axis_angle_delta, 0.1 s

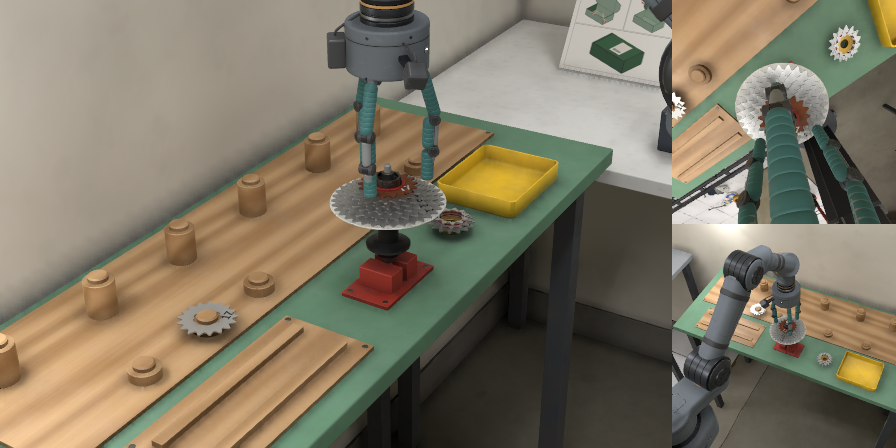R 620 -94 156, 0 1 -100, 9 -100 -1, 83. Base. Camera -37 982 775, 50 -72 -48, -83 -55 -3

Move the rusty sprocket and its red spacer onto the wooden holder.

position: 0.0 0.0 -0.6; rotation: 0.06 -0.99 0.12 0.1
